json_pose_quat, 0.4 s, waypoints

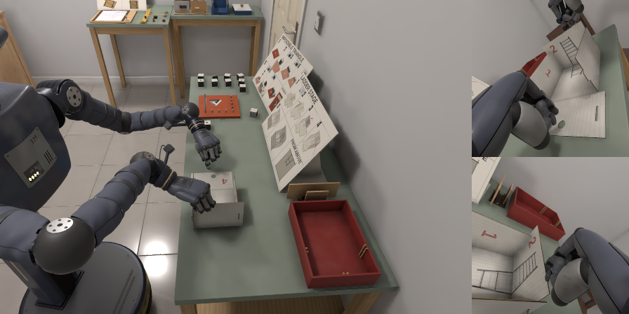R 576 37 932, 37 -3 -93, 93 -8 37, 0, tips 21 44 81, 17 48 125, 6 43 74, -10 40 66, -22 39 60. L 524 277 871, 27 -37 -89, -59 67 -45, 0, tips 21 -44 81, 17 -48 124, 6 -44 74, -10 -40 66, -22 -39 60. Base. Camera 720 -507 1627, -9 75 -66, 99 15 3
{"right": {"position": [0.576, 0.037, 0.932], "rotation": [0.139, 0.724, 0.664, 0.126], "gripper": 0.000, "thumb": [0.021, 0.044, 0.081], "index": [0.017, 0.048, 0.125], "middle": [0.006, 0.043, 0.074], "ring": [-0.010, 0.040, 0.066], "little": [-0.022, 0.039, 0.060]}, "left": {"position": [0.524, 0.277, 0.871], "rotation": [0.063, -0.340, 0.911, -0.226], "gripper": 0.000, "thumb": [0.021, -0.044, 0.081], "index": [0.017, -0.048, 0.124], "middle": [0.006, -0.044, 0.074], "ring": [-0.010, -0.040, 0.066], "little": [-0.022, -0.039, 0.060]}, "base": [0.000, 0.000, 0.000]}

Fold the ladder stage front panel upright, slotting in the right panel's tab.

{"right": {"position": [0.576, 0.038, 0.919], "rotation": [0.140, 0.724, 0.664, 0.127], "thumb": [0.021, 0.045, 0.081], "middle": [0.006, 0.043, 0.075], "little": [-0.023, 0.039, 0.061]}, "left": {"position": [0.497, 0.304, 0.836], "rotation": [0.063, -0.356, 0.901, -0.241], "index": [0.017, -0.047, 0.125], "middle": [0.006, -0.043, 0.074], "little": [-0.023, -0.039, 0.061]}}
